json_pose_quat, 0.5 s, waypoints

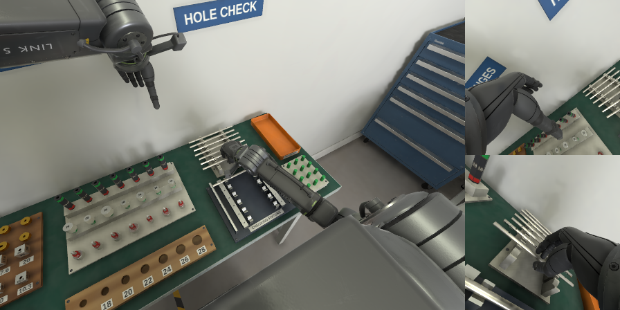R 540 -244 864, 27 1 -96, 96 1 27, 13, tips 13 27 104, 20 52 105, 6 52 105, -8 34 55, -18 33 49. L 562 -65 1198, 0 0 -100, -100 0 0, 81, tips 13 10 103, 18 -89 104, 3 -90 105, -11 -90 102, -24 -88 86. Base. Head -29 52. Camera 120 -38 1477, 54 -30 -79, -48 -88 0
{"right": {"position": [0.540, -0.244, 0.864], "rotation": [0.096, 0.695, 0.706, 0.099], "gripper": 0.013, "thumb": [0.013, 0.027, 0.104], "index": [0.020, 0.052, 0.105], "middle": [0.006, 0.052, 0.105], "ring": [-0.008, 0.034, 0.055], "little": [-0.018, 0.033, 0.049]}, "left": {"position": [0.562, -0.065, 1.198], "rotation": [0.000, 0.707, -0.707, -0.001], "gripper": 0.081, "thumb": [0.013, 0.010, 0.103], "index": [0.018, -0.089, 0.104], "middle": [0.003, -0.090, 0.105], "ring": [-0.011, -0.090, 0.102], "little": [-0.024, -0.088, 0.086]}, "base": [0.000, 0.000, 0.000], "head": [-0.499, 0.901]}

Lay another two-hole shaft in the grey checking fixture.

{"right": {"position": [0.540, -0.245, 0.864], "gripper": 0.003, "thumb": [0.013, 0.032, 0.104], "index": [0.020, 0.048, 0.105], "middle": [0.006, 0.048, 0.105]}}
